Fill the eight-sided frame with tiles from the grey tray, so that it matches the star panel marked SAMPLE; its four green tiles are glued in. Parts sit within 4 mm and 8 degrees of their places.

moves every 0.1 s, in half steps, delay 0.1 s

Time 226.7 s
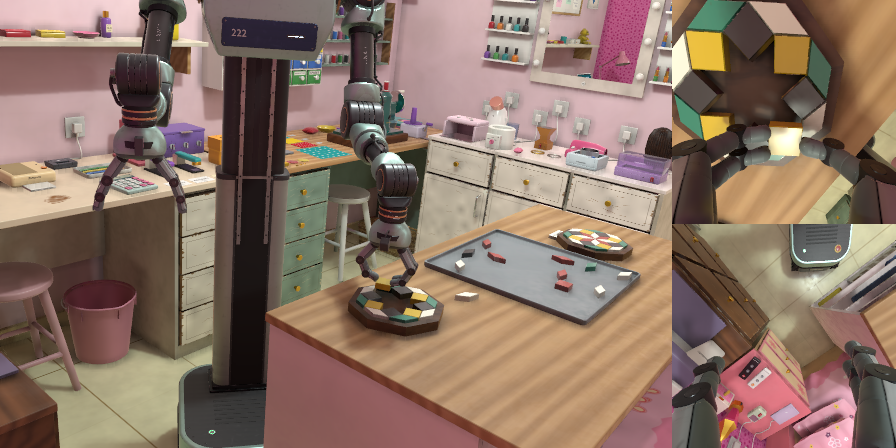C519 R414598534500600500597500523126t500425646i512574647m488574647e399564608 L535647574500600500404500529026t500523630i512480631m488480631e518572651

L499502502
L500508500
L500514500
L501516503
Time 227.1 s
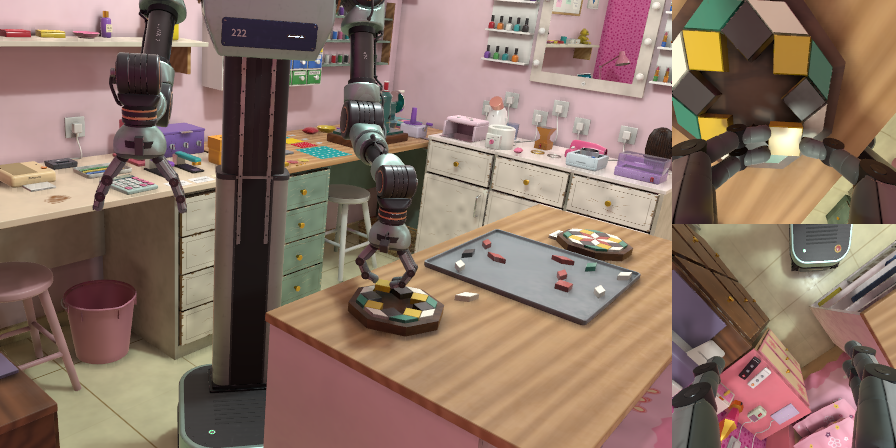C519 R414598534500600500597500523126t500425646i512574647m488574647e399564608 L535648574500600500404500529026t500523630i512480631m488480631e518572650

L500510504
L497504505
hold
L498498503
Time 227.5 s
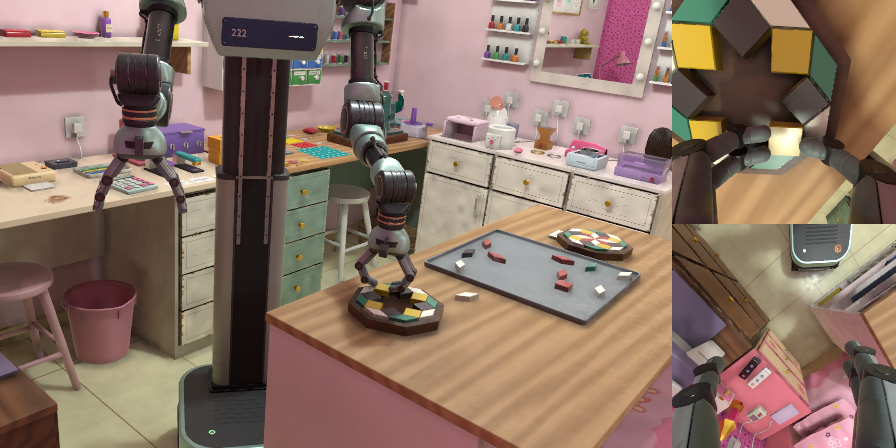C519 R414598534500600500597500523126t500425646i512574647m488574647e399564608 L535650574500600500404500529026t500523630i512480631m488480631e518572650

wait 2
Lt500493497i500505498m500506498
L501500503t500498499i500502499m500502499
Lt500501500i500499500m500499500
L501494503t500502500i500498500m500498500
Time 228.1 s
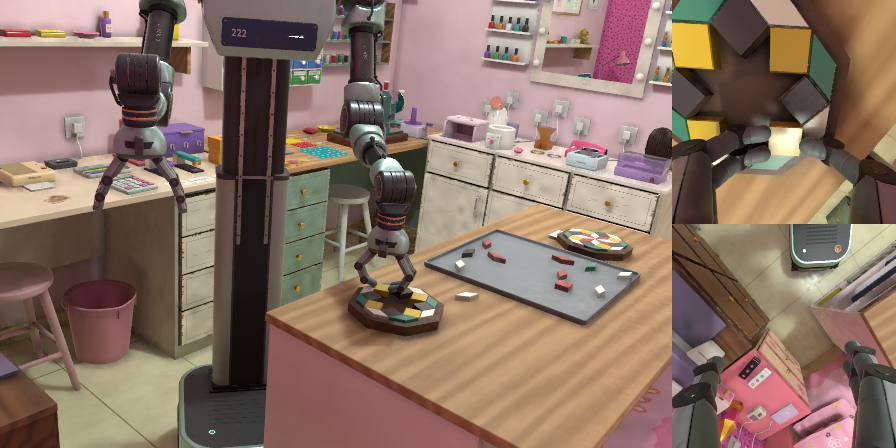C519 R414598534500600500597500523126t500425646i512574647m488574647e399564608 L535651574500600500404500529027t500523630i512480631m488480631e518572650

L504472505t500504500i500496500m500496500
L511454512t500504500i500495500m500495500
L533460537499498502500t500502500
L558478562
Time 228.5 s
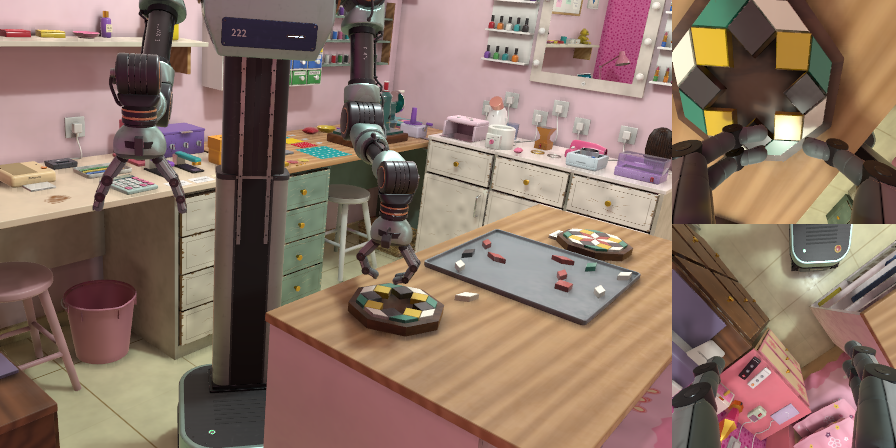C519 R414598534500600500597500523126t500425646i512574647m488574647e399564608 L536644576500600500404500529034t500527630i512476631m488476631e518573652

L576490575500496500500
L576496575
L576498575
L574498574502498501500
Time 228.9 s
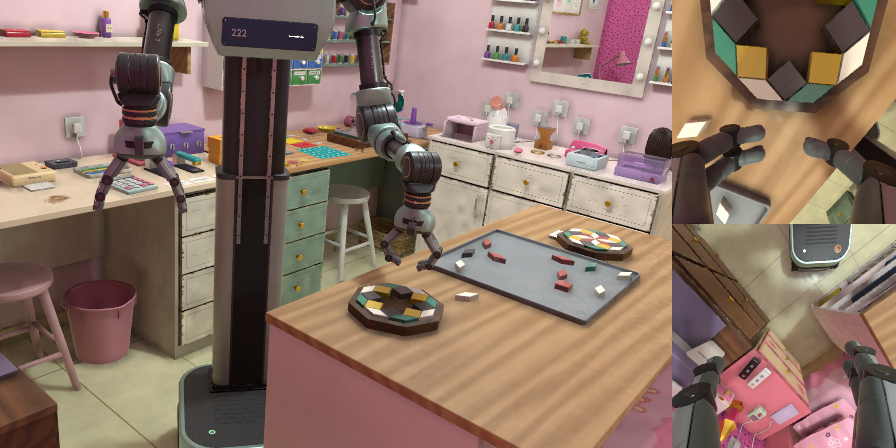C519 R414598534500600500597500523126t500425646i512574647m488574647e399564608 L552643591500600499404500527036t500527630i512474631m488474631e529576667

L574500574500496500500
L574500574500496500500
L574498574
L574498574500498500500
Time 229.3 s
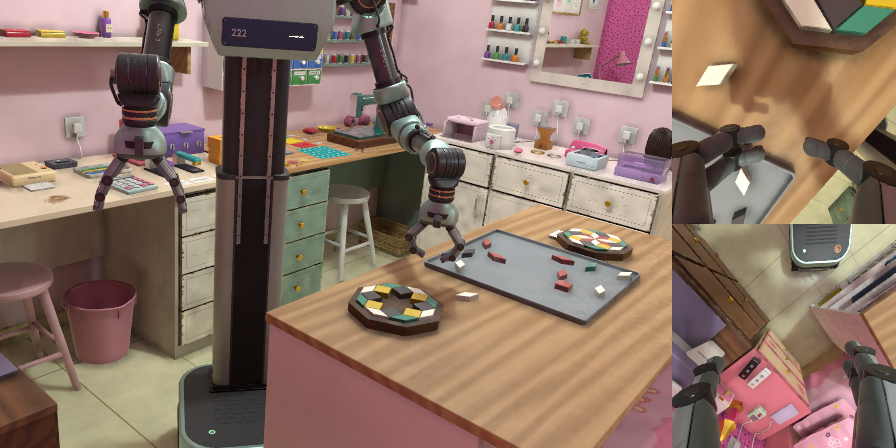C519 R414598534500600500597500523126t500425646i512574647m488574647e399564608 L567643607500600500403500525036t500527630i512474631m488474631e544573681

L575500577500496500500
L574498574
L563498565500498500500
L550498552500498500500
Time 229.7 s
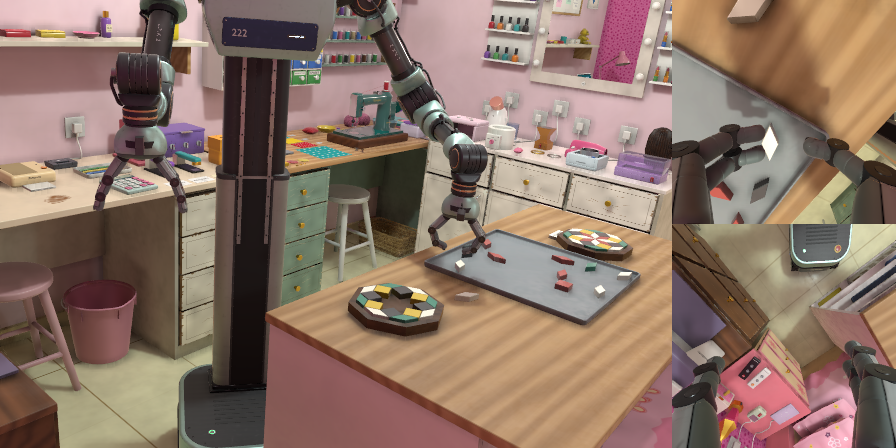C519 R415598534500600500597500523126t500425646i512574647m488574647e399564608 L583643622500600500403500523036t500527630i512474631m488474631e558564695

L528498531
hold
hold
hold
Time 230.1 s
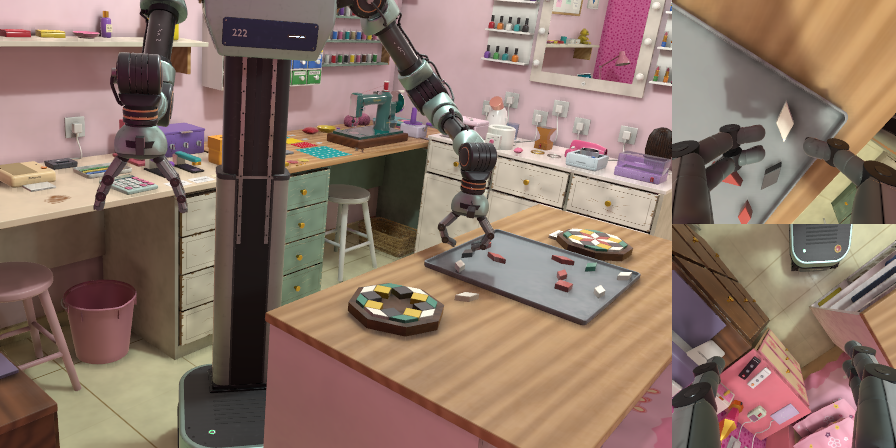C519 R415598534500600500597500523126t500425646i512574647m488574647e399564608 L588643628500600500403500522036t500527630i512474631m488474631e564558699

hold
hold
L496498502
hold
hold
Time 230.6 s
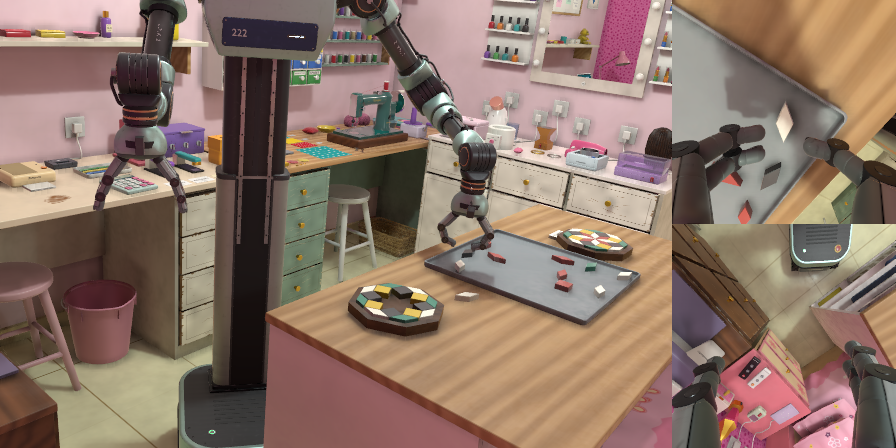C519 R415598534500600500597500523126t500425646i512574647m488574647e399564608 L588643628500600500403500522036t500527630i512474631m488474631e564558699

hold
L499526502
L499552502
L497556501
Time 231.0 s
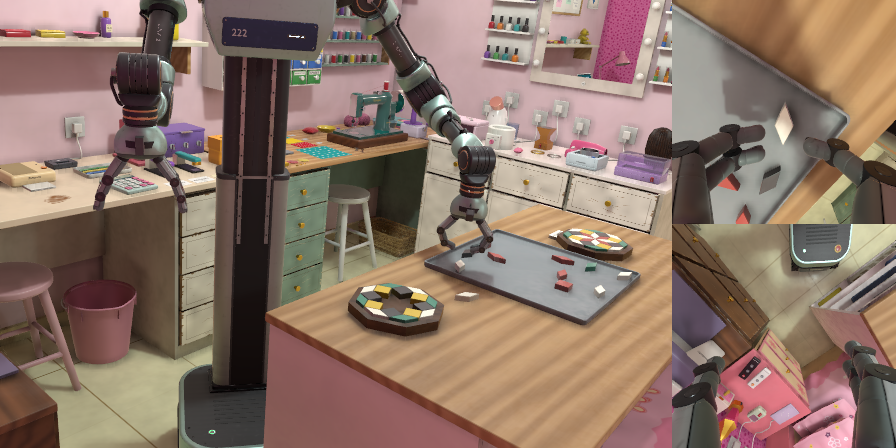C519 R415598534500600500597500523126t500425646i512574647m488574647e399564608 L588647628499600500403500522036t500527630i512474631m488474631e563560699

L497542501
L499522502
hold
hold
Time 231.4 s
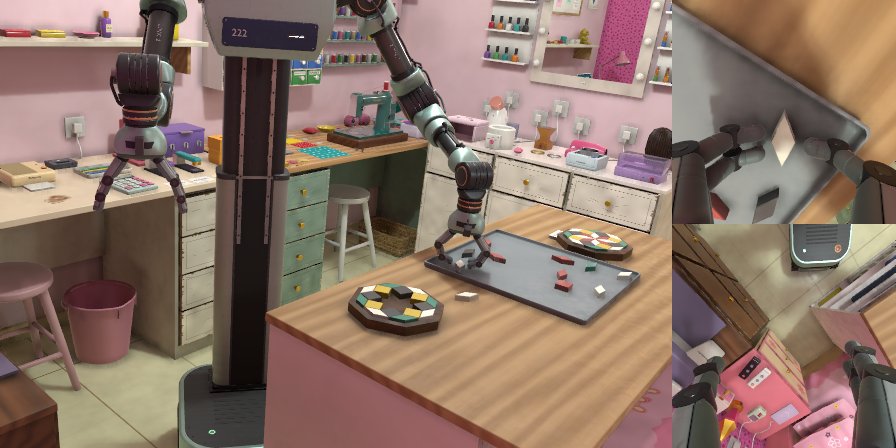C519 R415598534500600500597500523126t500425646i512574647m488574647e399564608 L588655628500600500403500522036t500527630i512474631m488474631e558564695

hold
L499498502
hold
L500498500
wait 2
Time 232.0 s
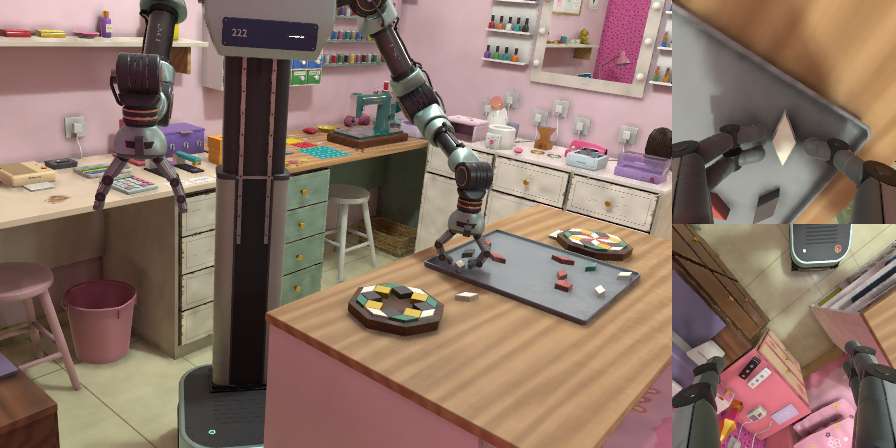C519 R414598534500600500597500523126t500425646i512574647m488574647e399564608 L588655628500600500403500522036t500527630i512474631m488474631e558564694

hold
Lt500493500i500505500m500505500
hold
Li500505500m500505500
L499498502i500505500m500505500
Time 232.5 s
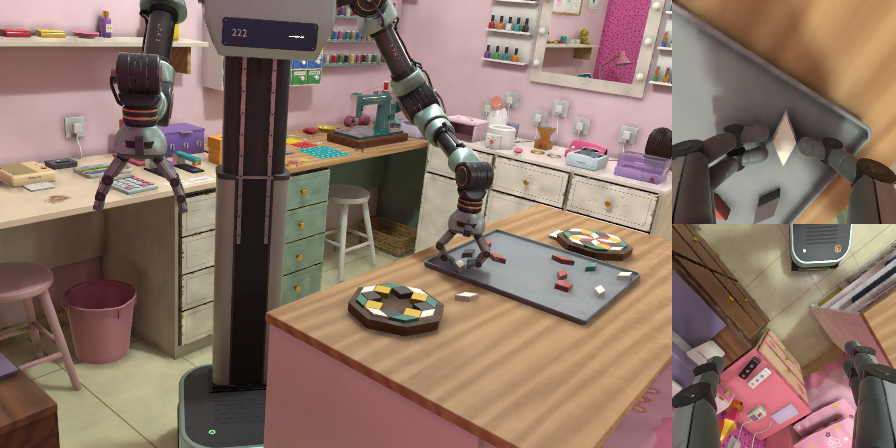C519 R415598534500600500597500523126t500425646i512574647m488574647e399564608 L588655628500600500403500522026t500522630i512478631m488478631e558564694

Lt500499500i500505500m500505500
Lt500498500i500505500m500505500
Lt500497500i500505500m500505500
Lt500496500i500505500m500505500
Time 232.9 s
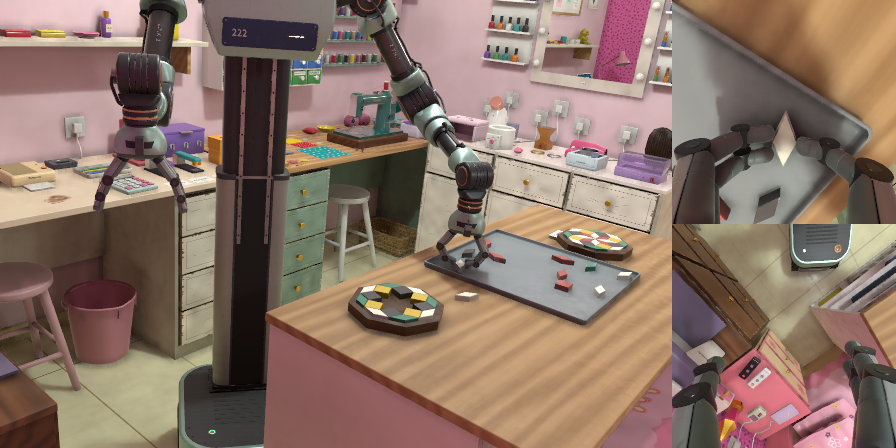C519 R414598534500600500597500523126t500425646i512574647m488574647e399564608 L588655628500600500403500522019t500520630i512484631m488484631e558564694

Lt500496500i500505500m500505500
Lt500499499i500502499m500502499
Lt500496497i500504497m500504497
Lt500493495i500506496m500506496
Lm500506496
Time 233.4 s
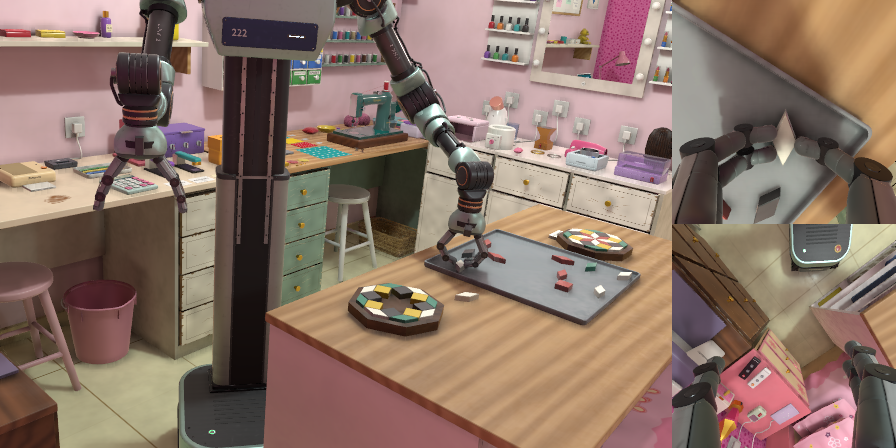C519 R414598534500600500597500523126t500425646i512574647m488574647e399564608 L588655628500600500403500522016t500519630i512485631m488486631e558564694

Lt500491495i500508496m500508496
hold
L499496502
L499478502
L499452502
L485440486500496500500
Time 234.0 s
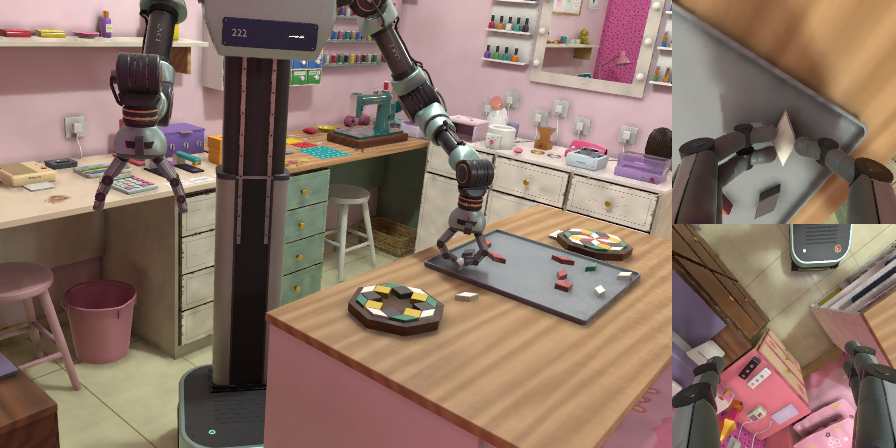C519 R415598534500600500597500523126t500425646i512574647m488574647e399564608 L588652628500600500403500522016t500519630i512485631m488486631e558564695

L461448457500492500500
L442466431500490500500
L430484419500488500500
L426494411500486500500
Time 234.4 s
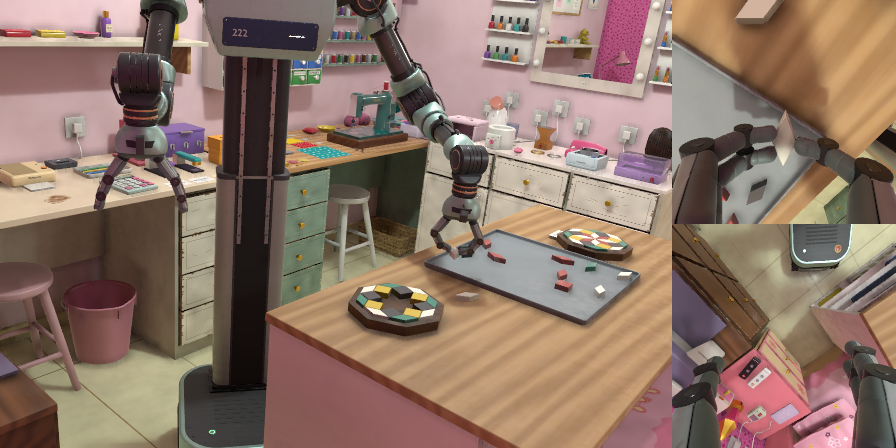C519 R415598534500600500597500523126t500425646i512574647m488574647e399564608 L580643617500600500401500517016t500519630i512485631m488486631e557565693

L426498414500486500500
L428498415500486500500
L428496415500486500500
L430496416500488500500
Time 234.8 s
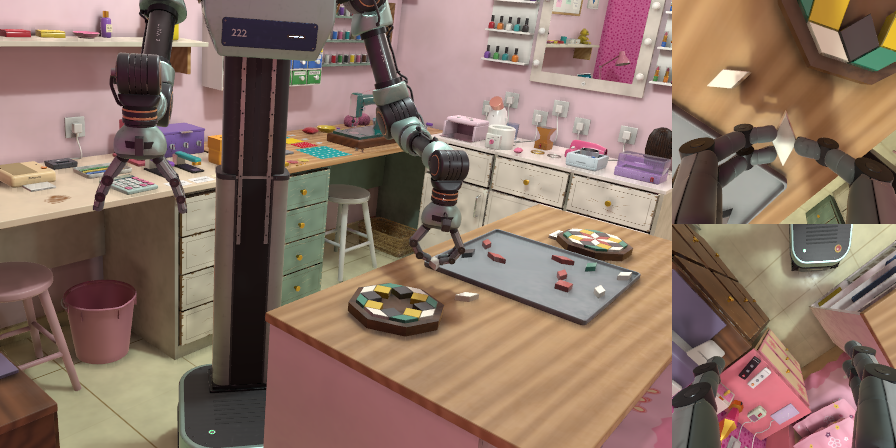C519 R414598534500600500597500523126t500425646i512574647m488574647e399564608 L564643598500600500400500506016t500519630i512485631m488486631e543573676

L429498418500488500500
L426498414500486500500
L426498414499486497500
L436504425498488499500
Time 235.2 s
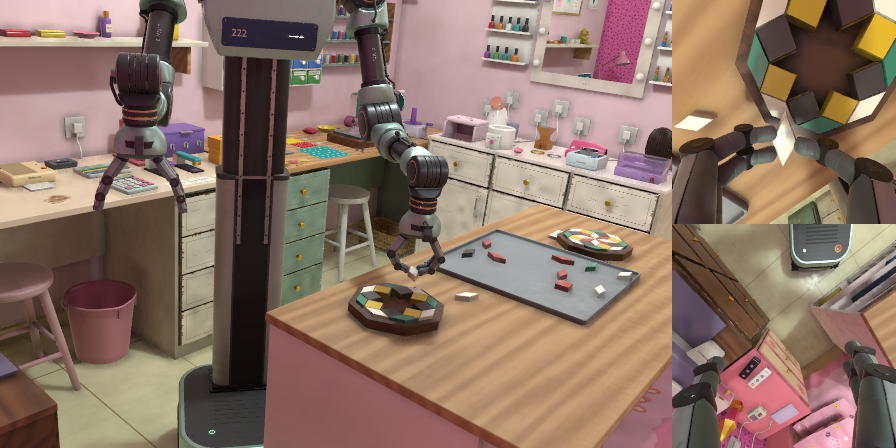C519 R414598534500600500597500523126t500425646i512574647m488574647e399564608 L550643579500600500400500496016t500519630i512485631m488486631e530573658

L452518444500492500500
L471520468500494500500
hold
L500500500
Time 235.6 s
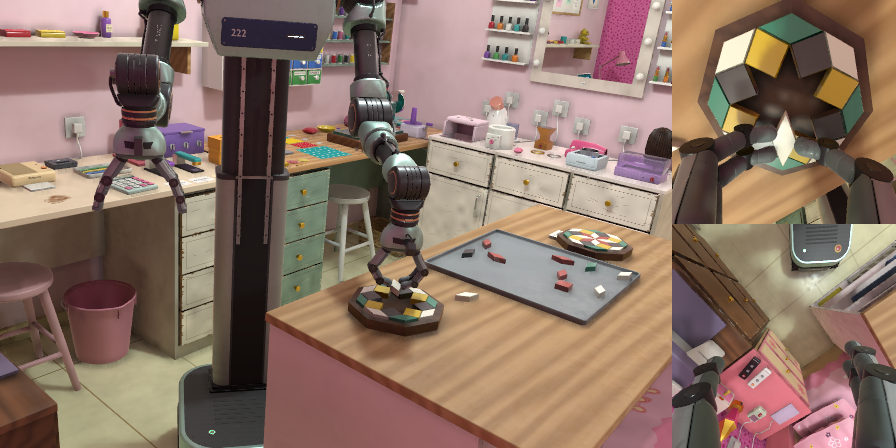C519 R414598534500600500597500523126t500425646i512574647m488574647e399564608 L541646569500600501400500491016t500519630i512485631m488486631e523569644

hold
hold
L498504503
L498510503
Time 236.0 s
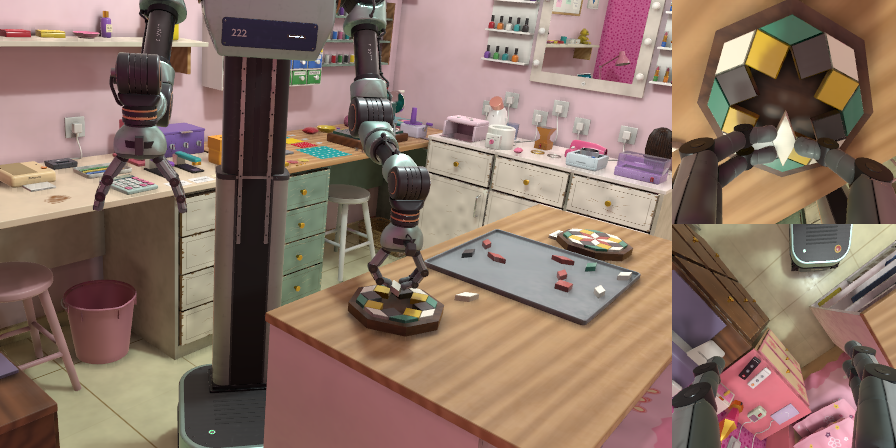C519 R414598534500600500597500523126t500425646i512574647m488574647e399564608 L541646569500600500400500491016t500519630i512485631m488486631e523569644

L499514502
L501516503
L500512507
L501504510
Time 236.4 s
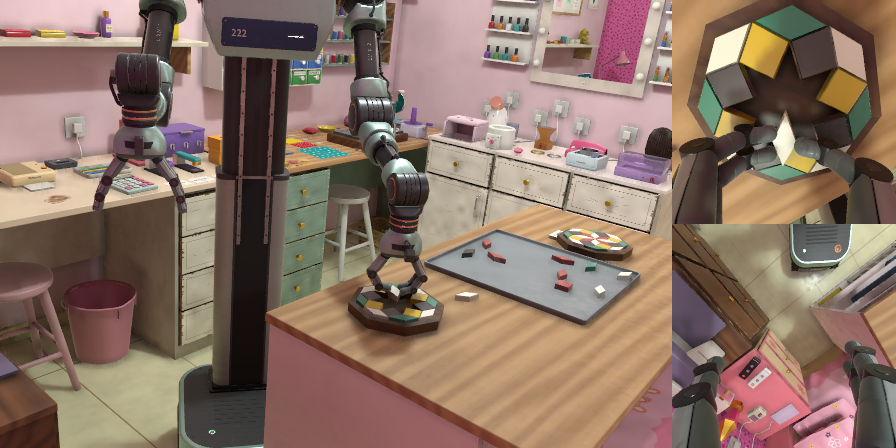C519 R414598534500600500597500523126t500425646i512574647m488574647e399564608 L541650569500600500400500491016t500519630i512485631m488486631e523568643

hold
hold
hold
L499498502t500493497i500506497m500506497
L499500502t500498499i500502499m500502499
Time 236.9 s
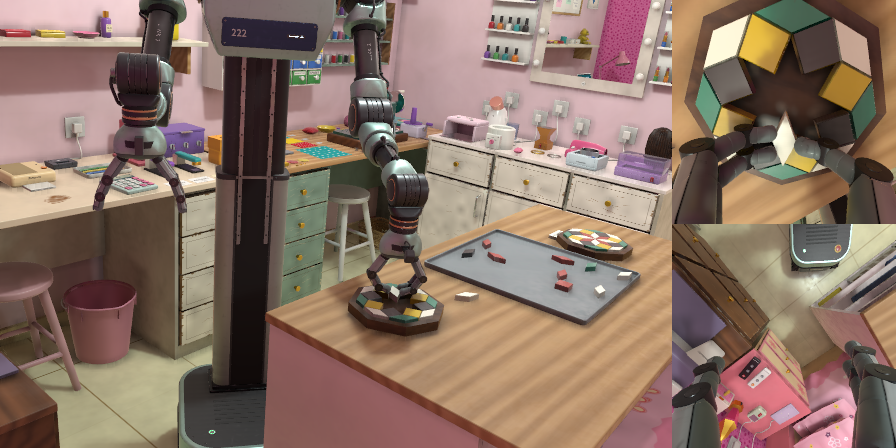C519 R414598534500600500597500523126t500425646i512574647m488574647e399564608 L541650570500600500400500491016t500519630i512485631m488486631e523569644

Lt500501500i500499500m500499500
L501494503t500502500i500498500m500498500
L505470508t500504500i500496500m500496500
L516450517500496500500t500506500i500492500m500491500
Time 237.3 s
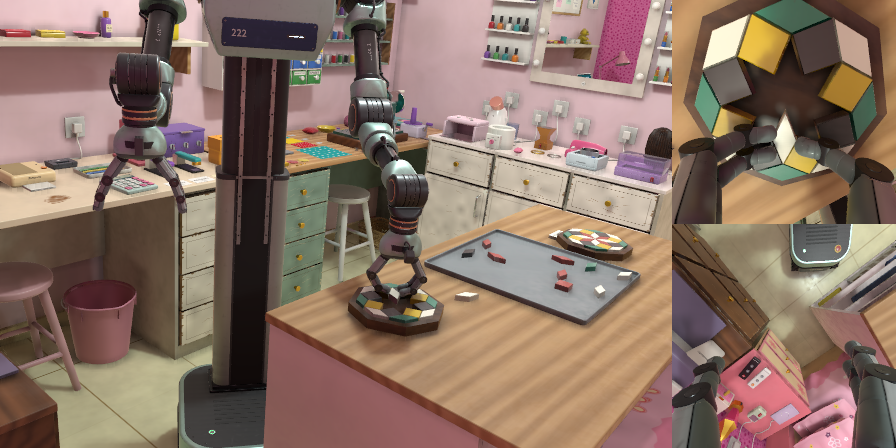C519 R414598534500600500597500523126t500425646i512574647m488574647e399564608 L541650570500600500400500491017t500519630i512485631m488485631e523569644

L539458543500490500500t500504500m500493500
L565480569500486500500
L579494585500484500500
L584498585500484500500
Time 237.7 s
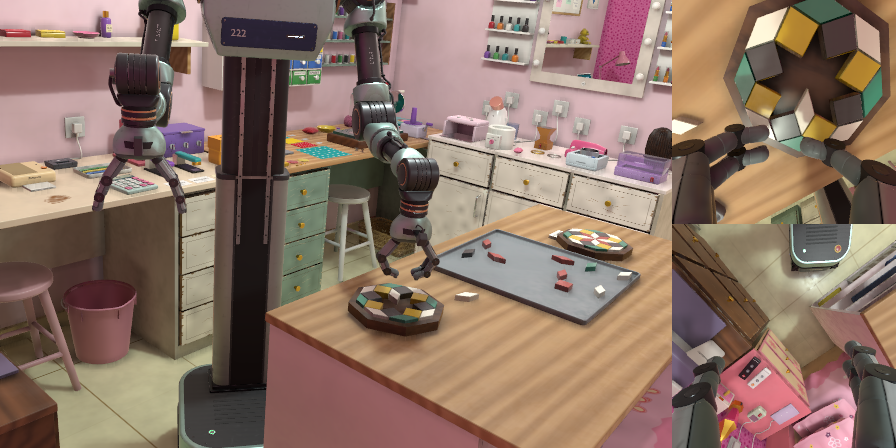C519 R414598534500600500597500523126t500425646i512574647m488574647e399564608 L548643578500600500401500484029t500524630i512478631m488478631e527573654

L584500585500484500500
L580498580500482500500
L579498582500482500500
L580498583500484500500
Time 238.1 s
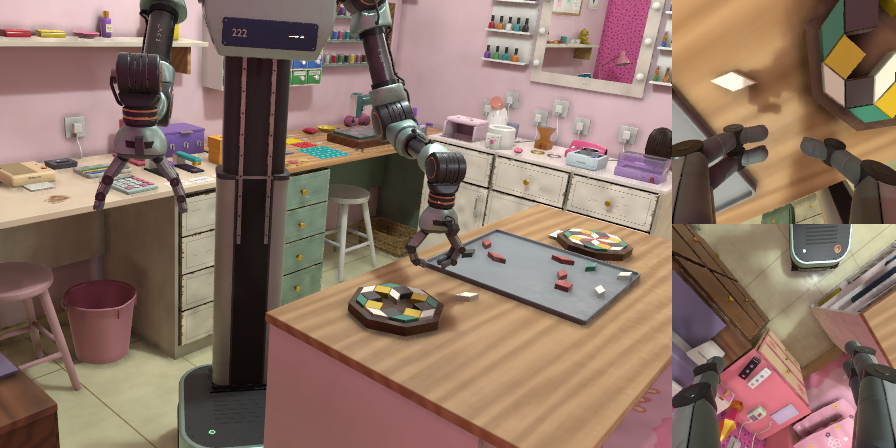C519 R415598534500600500597500523126t500425646i512574647m488574647e399564608 L566643595500600500404500472030t500525630i512477631m488477631e541573671

L580498583500484500500
L579498582500482500500
L579498582500482500500
L580498583500484500500
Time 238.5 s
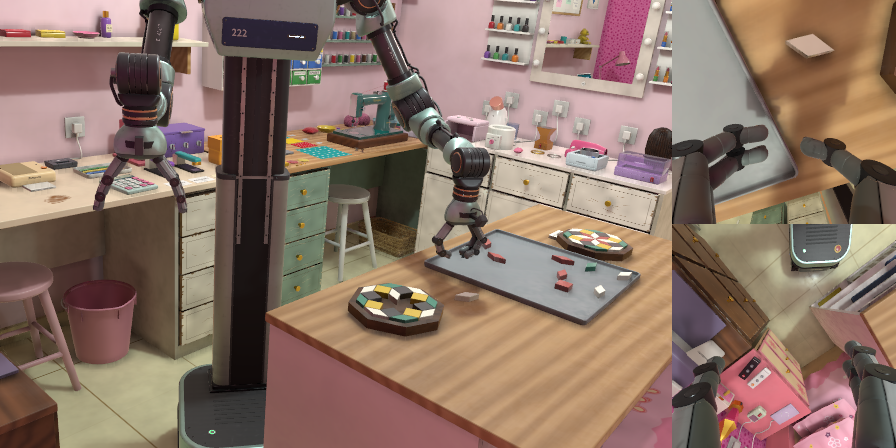C519 R414598534500600500597500523126t500425646i512574647m488574647e399564608 L583643613500600500408500460030t500525630i512477631m488477631e556566686

L579498582500484500500
L579498582500482500500
L579498582500482500500
L577498581500484500500
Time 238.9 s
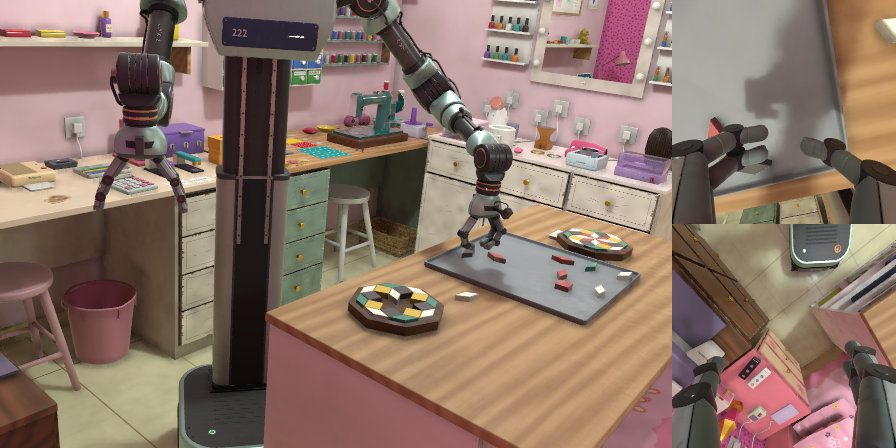C519 R415598534500600500597500523126t500425646i512574647m488574647e399564608 L600643630500600500414500449030t500525630i512477631m488477631e568555698

L569498574500486500500
L556498561500488500500
L530496535
L509496512
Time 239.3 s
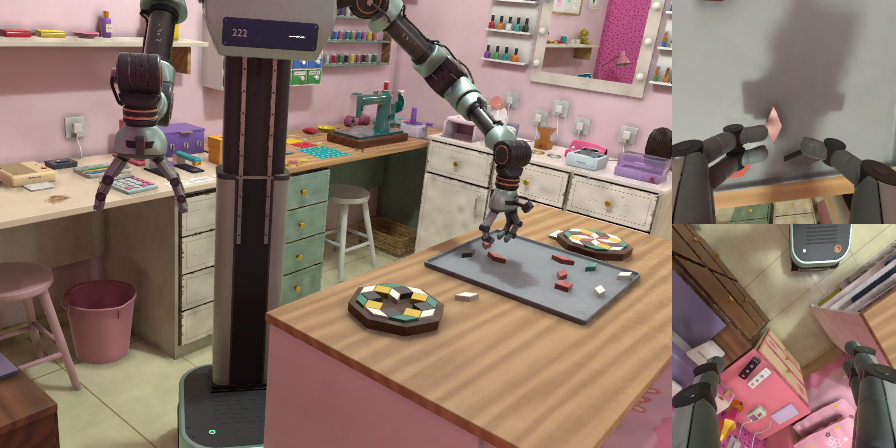C519 R415598534500600500597500523126t500425646i512574647m488574647e399564608 L615643645500600500420500440030t500525630i512477631m488477631e575545703

hold
hold
hold
hold
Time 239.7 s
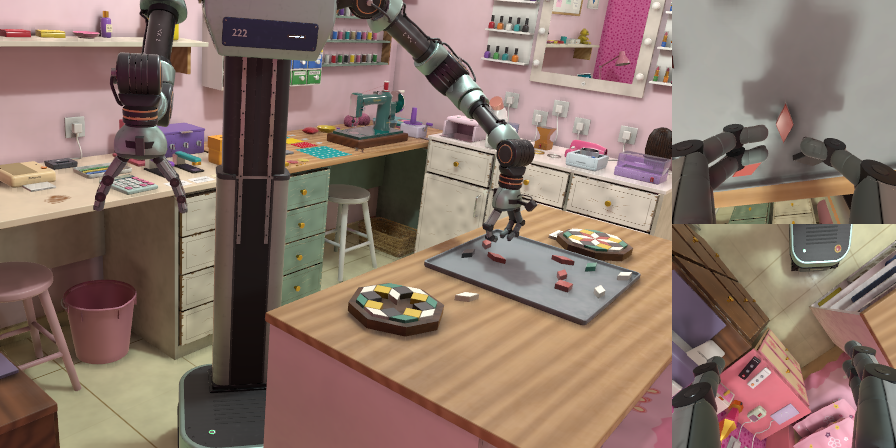C519 R415598534500600500597500523126t500425646i512574647m488574647e399564608 L616643647500600500420500440030t500525630i512477631m488477631e576544703

hold
L496498502
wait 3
L498524503
L499550502
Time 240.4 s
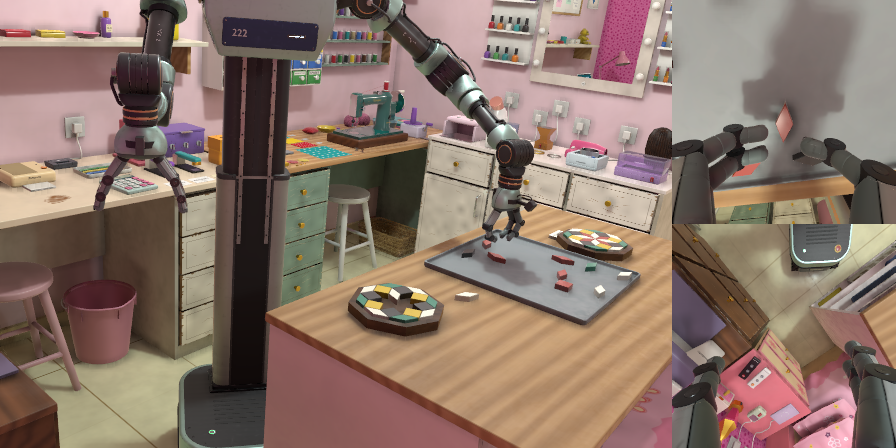C519 R415598534500600500597500523126t500425646i512574647m488574647e399564608 L616643647500600500420500440030t500525630i512477631m488477631e576544703

L496556500
L498542499
L497522501
hold
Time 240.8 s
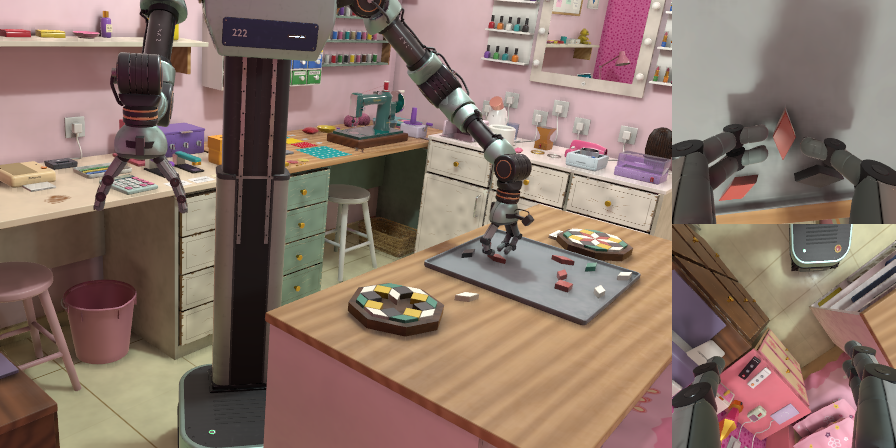C519 R415598534500600500597500523126t500425646i512574647m488574647e399564608 L616654647499600500420500440030t500525630i512477631m488477631e570553697

L498498503
hold
Lt500493499i500505499m500505499
Lt500492499i500506499m500506499
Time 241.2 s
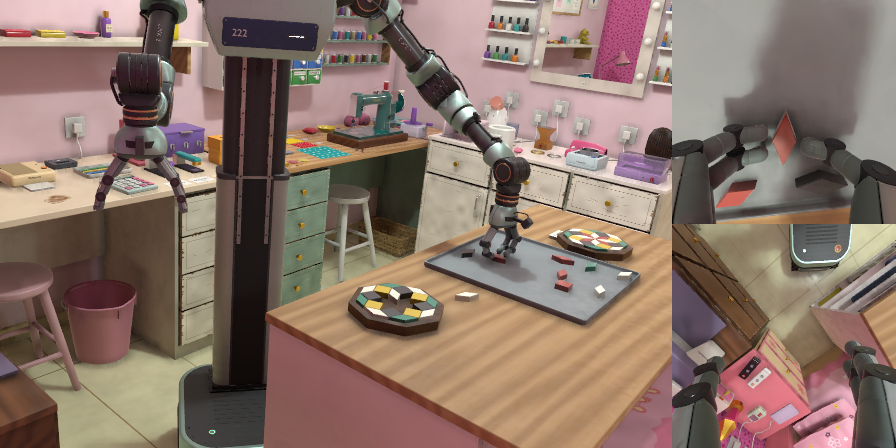C519 R415598534500600500597500523126t500425646i512574647m488574647e399564608 L616655647500600500420500440030t500525630i512477631m488477631e570554697

hold
Li500505500m500505500
Li500505500m500505500
Lt500499500i500502500m500505500
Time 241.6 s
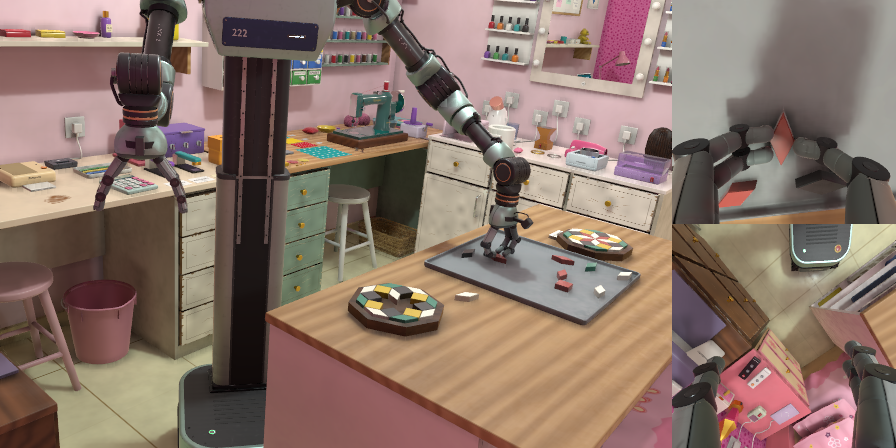C519 R415598534500600500597500523126t500425646i512574647m488574647e399564608 L616655647500600500420500440017t500517629i512483630m488483630e570554697

Lt500501499i500501499m500501499
Lt500497498i500503498m500502498
L497498501t500494496i500505497m500504497
hold
Lt500492496i500507497m500506497
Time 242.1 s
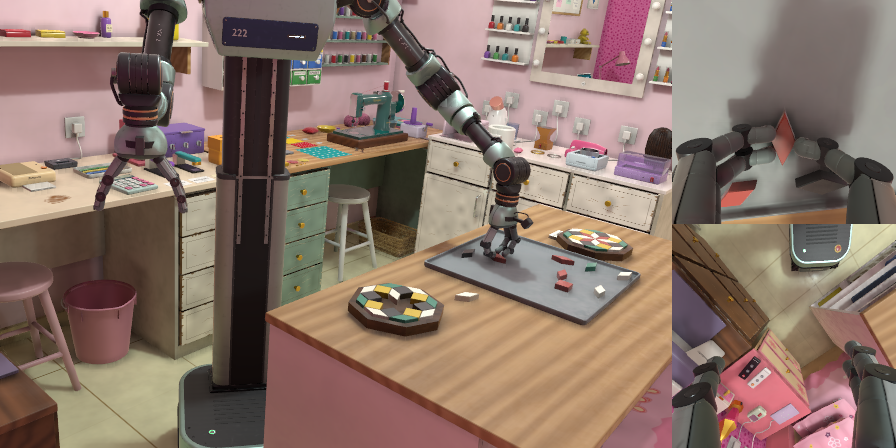C519 R415598534500600500597500523126t500425646i512574647m488574647e399564608 L616655647500600500420500440016t500518629i512484630m488485630e570554697

hold
hold
L497496501
L499490502
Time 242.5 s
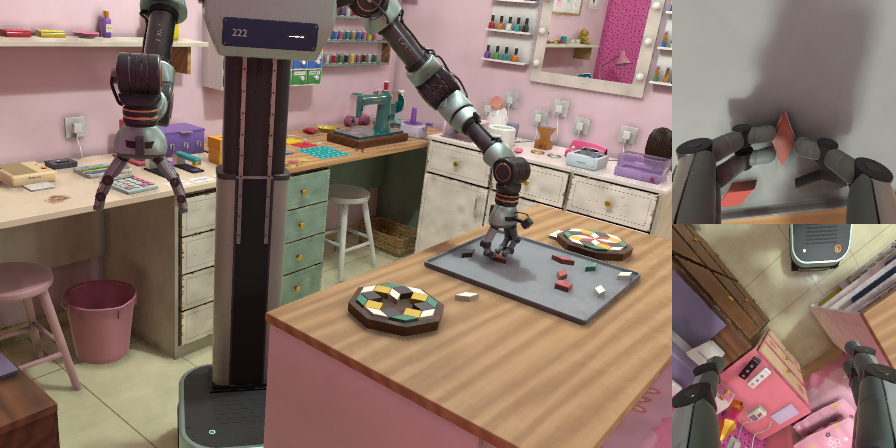C519 R415598534500600500597500523126t500425646i512574647m488574647e399564608 L616654647500600500420500440016t500518629i512484630m488485630e570554697

L499464502
L492442497
L469442474500498500500
L444456446500496500500
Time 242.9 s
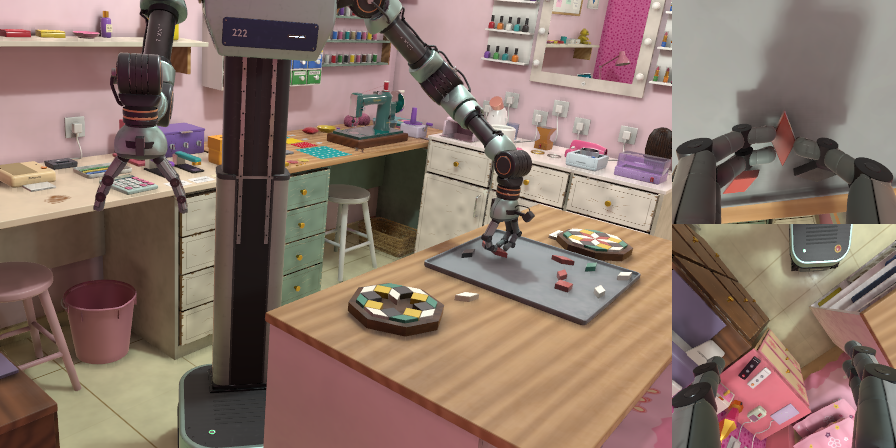C519 R415598534500600500597500523126t500425646i512574647m488574647e399564608 L616648646500600500420500440016t500518629i512484630m488485630e573549701

L428474427500496500500
L421488418500496500500
L420496420500496500500
L419498419499496502500
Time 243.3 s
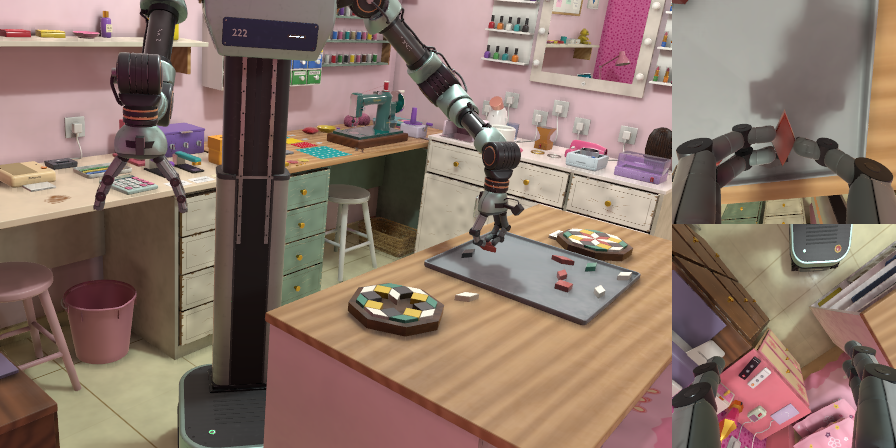C519 R415598534500600500597500523126t500425646i512574647m488574647e399564608 L602643632500600500422500437016t500518629i512484630m488485630e570553698

L420498420499494502500
L420498420500494500500
L420498420
L420498420500496500500
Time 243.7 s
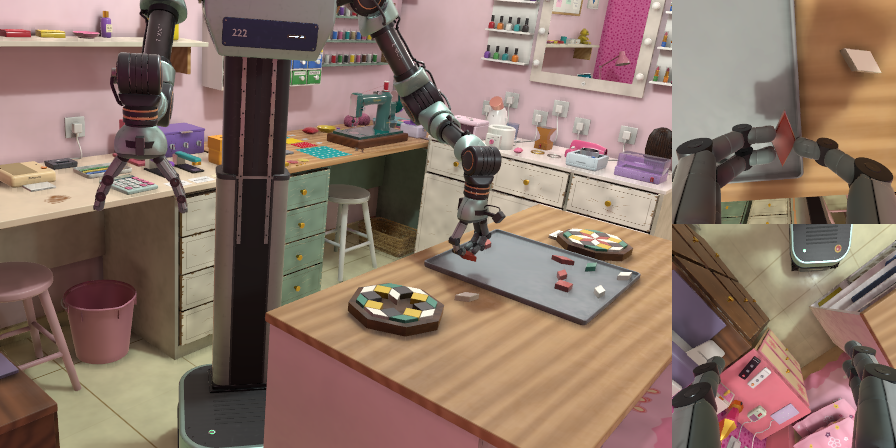C519 R415598534500600500597500523126t500425646i512574647m488574647e399564608 L586643615500600500425500434016t500518629i512484630m488485630e558565687

L419498419500494500500
L419496419
L420498420498496499500
L421498418498496499500
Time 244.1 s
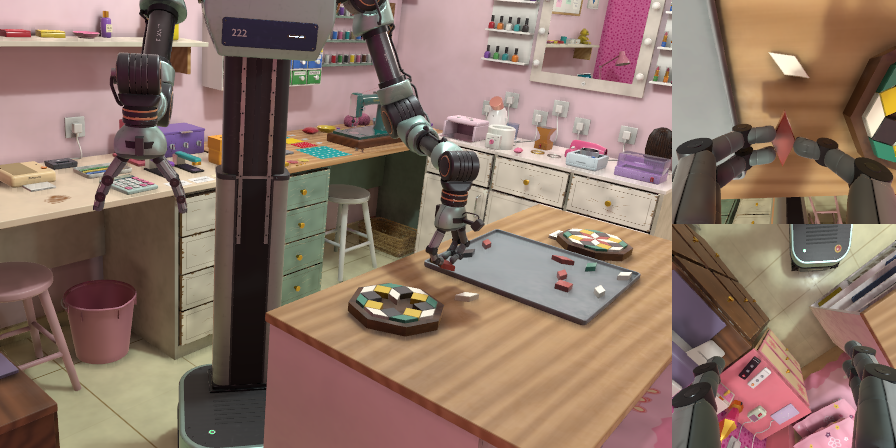C519 R414598534500600500597500523126t500425646i512574647m488574647e399564608 L569643597500600500427500432016t500518629i512484630m488485630e544572672

L422498421500494500500
L422496421500494500500
L421496423
L422498421498496499500
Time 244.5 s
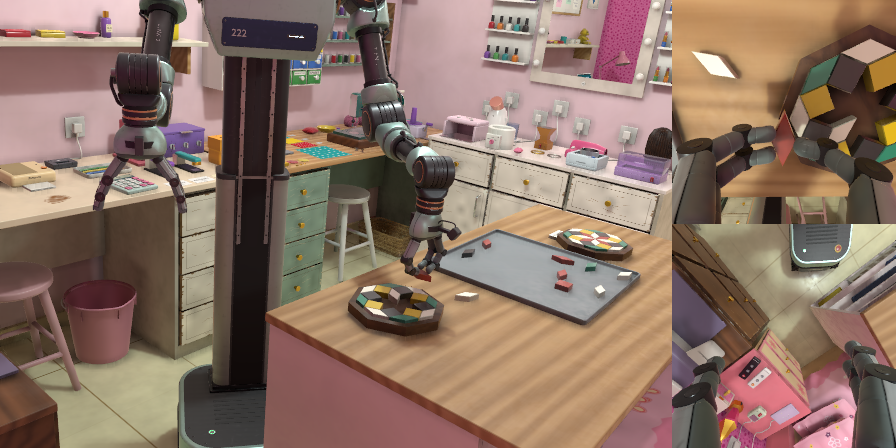C519 R414598534500600500597500523126t500425646i512574647m488574647e399564608 L553643579500600500429500429016t500518629i512484630m488485630e531572655

L431498429498496499500
L447496446500496500500
L469496471
hold
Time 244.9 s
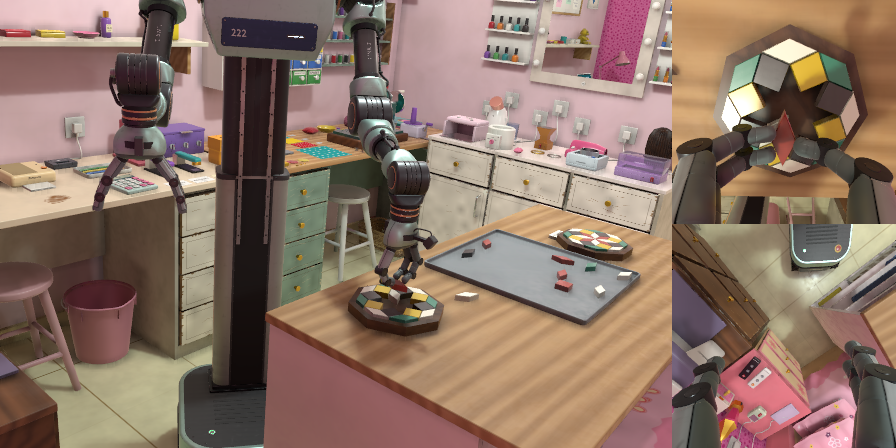C519 R414598534500600500597500523126t500425646i512574647m488574647e399564608 L539643564500600500431500427016t500518629i512484630m488485630e522567640

L499498502
hold
hold
hold
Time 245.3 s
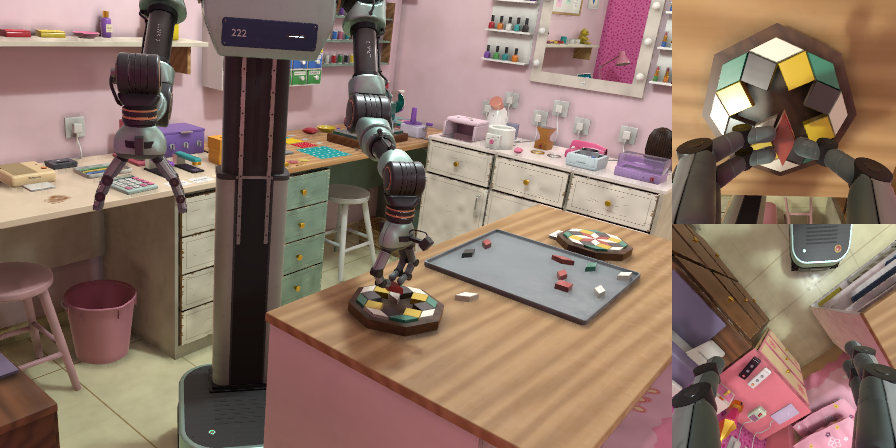C519 R414598534500600500597500523126t500425646i512574647m488574647e399564608 L537642563500600500432500427016t500518629i512484630m488485630e521566639

hold
L502498504
hold
L502498504
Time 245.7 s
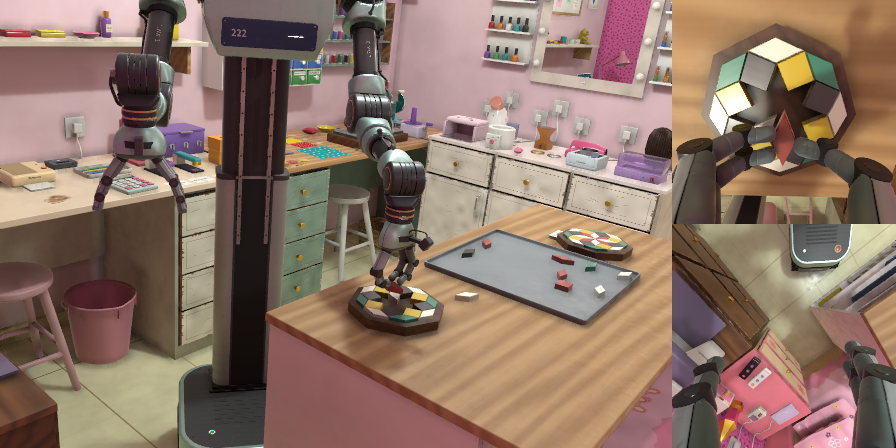C519 R414598534500600500597500523126t500425646i512574647m488574647e399564608 L537643562500600500432500427016t500518629i512484630m488485630e521566639

hold
hold
hold
L499514502500502500500
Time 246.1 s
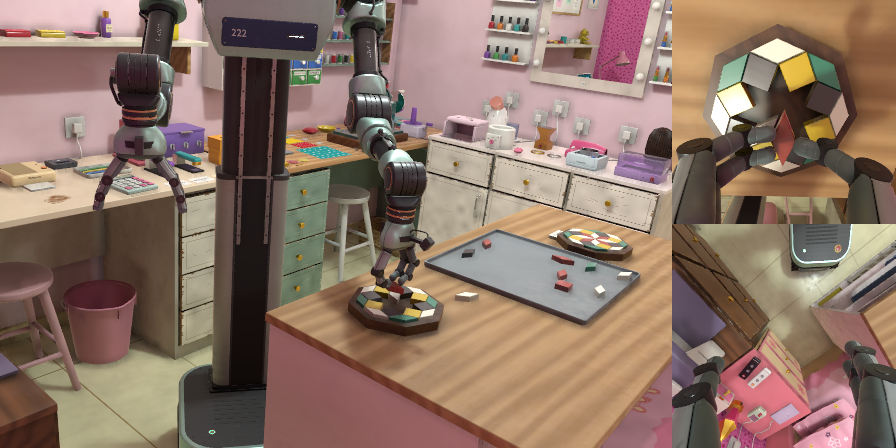C519 R414598534500600500597500523126t500425646i512574647m488574647e399564608 L538643563500600500432500427016t500518629i512484630m488485630e521566639

L497526501500504500500
L498520503
L499504502
hold
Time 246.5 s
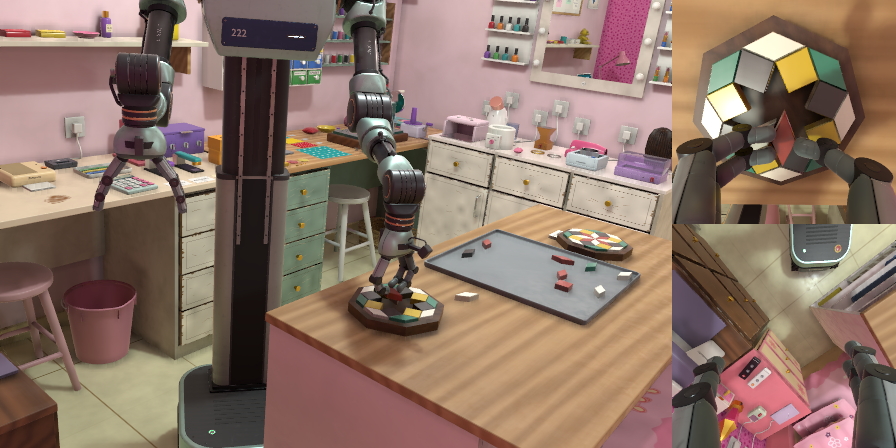C519 R414598534500600500597500523126t500425646i512574647m488574647e399564608 L537647562500600500430500428016t500518629i512484630m488485630e522565637

hold
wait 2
L498502503
L498506503500498500500
L498512503t500492495i500506498m500506498
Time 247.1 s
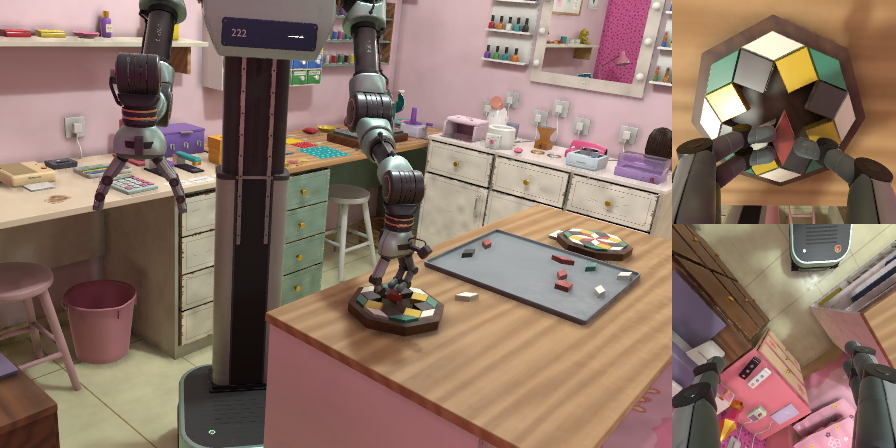C519 R414598534500600500597500523126t500425646i512574647m488574647e399564608 L537647562500600500430500428016t500518629i512484630m488485630e521565637

L499516506
L493512519498492499500
L485504531498486499500
L487498525
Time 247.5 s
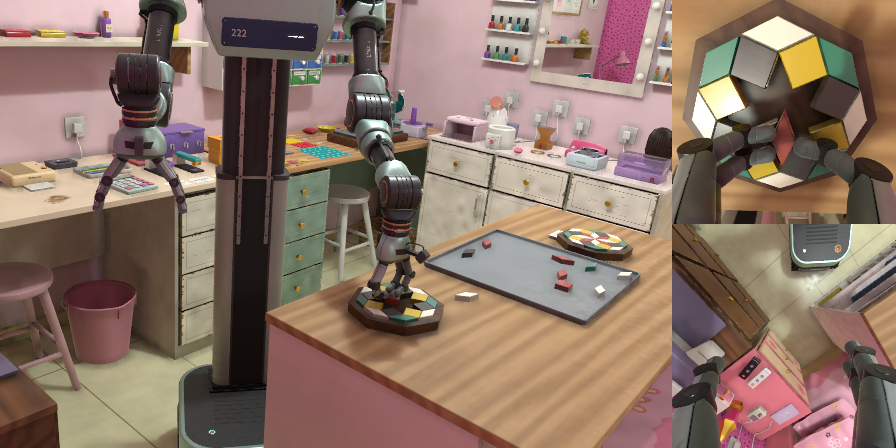C519 R414598534500600500597500523126t500425646i512574647m488574647e399564608 L536650565500600500434500425016t500518629i512484631m488485631e521566638

L495498511
L500498504
hold
hold
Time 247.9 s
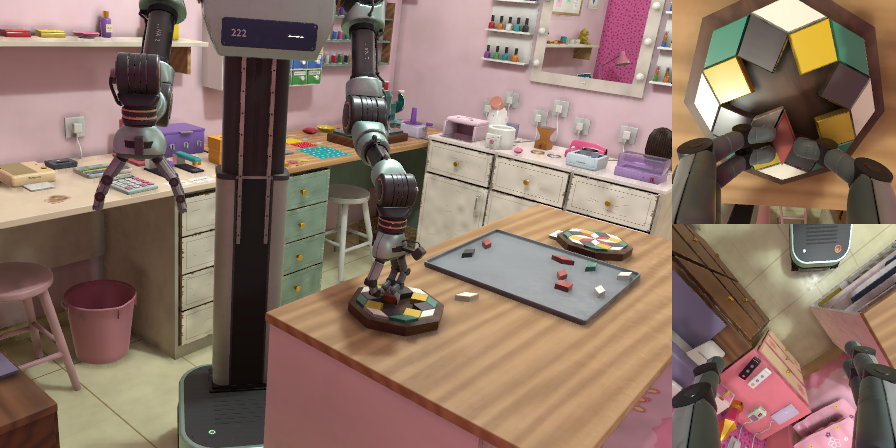C519 R414598534500600500597500523126t500425646i512574647m488574647e399564608 L535650567501600499436500424016t500518629i512484631m488485631e519568642

L501500503t500494497i500505498m500505498
L501500503t500498499i500502499m500502499
Lt500501500i500499500m500499500
L501492503t500502500i500498500m500498500
